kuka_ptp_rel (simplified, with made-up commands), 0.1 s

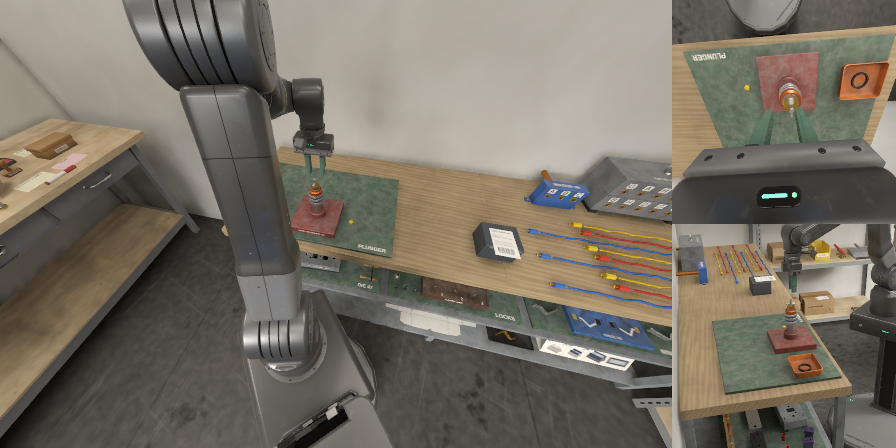R joints 24 26 85 0 69 15, 453 -251 258, 0 0 -100, 64 77 0, 32. Torso joints 532. Base. Camera -101 -36 708, 56 -29 -77, -46 -89 0

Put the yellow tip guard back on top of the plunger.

PTP_REL {A1 1.81, A2 0.99, A3 1.08, A4 -0.01, A5 -2.07, A6 -1.80}
